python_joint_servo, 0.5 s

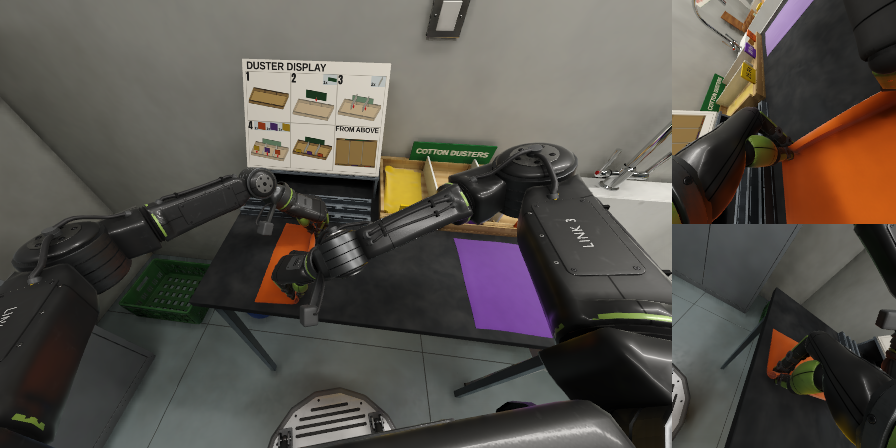R joints 92 24 -111 122 47 -45 54, 361 47 11, 5 0 -100, 46 89 3, 0, tips 13 38 126, 23 48 125, 7 51 126, -10 43 56, -22 42 51. L joints 78 22 -88 75 103 -50 -55, 541 -14 11, 19 -5 -98, 8 100 -4, 0, tips 14 -40 126, 24 -50 126, 7 -52 127, -10 -43 56, -22 -42 51. Torso joints 397. Base. Head -8 47. Camera 103 -11 507, 67 -10 -73, -14 -99 0
right.servo_j([1.607, 0.417, -1.944, 2.121, 0.815, -0.787, 0.942])
right.gripper.move(0.000)
right.move_thumb(0.013, 0.038, 0.126)
right.move_index(0.023, 0.048, 0.125)
right.move_middle(0.007, 0.051, 0.126)
right.move_ring(-0.010, 0.043, 0.056)
right.move_little(-0.022, 0.042, 0.051)
left.servo_j([1.356, 0.387, -1.532, 1.309, 1.798, -0.873, -0.954])
left.gripper.move(0.000)
left.move_thumb(0.014, -0.040, 0.126)
left.move_index(0.024, -0.050, 0.126)
left.move_middle(0.007, -0.052, 0.127)
left.move_ring(-0.010, -0.043, 0.056)
left.move_little(-0.022, -0.042, 0.051)
torso.move(0.397)
base.move(0.000, 0.000, 0.000)
head.move(-0.140, 0.819)

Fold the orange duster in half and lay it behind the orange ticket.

right.servo_j([1.659, 0.403, -1.939, 2.124, 0.869, -0.784, 0.944])
right.move_thumb(0.017, 0.061, 0.117)
right.move_index(0.020, 0.038, 0.121)
right.move_middle(0.005, 0.042, 0.121)
right.move_ring(-0.010, 0.043, 0.055)
left.servo_j([1.382, 0.401, -1.522, 1.323, 1.810, -0.897, -0.945])
left.move_thumb(0.017, -0.064, 0.118)
left.move_index(0.021, -0.039, 0.122)
left.move_middle(0.005, -0.040, 0.121)
left.move_little(-0.021, -0.041, 0.051)
torso.move(0.392)
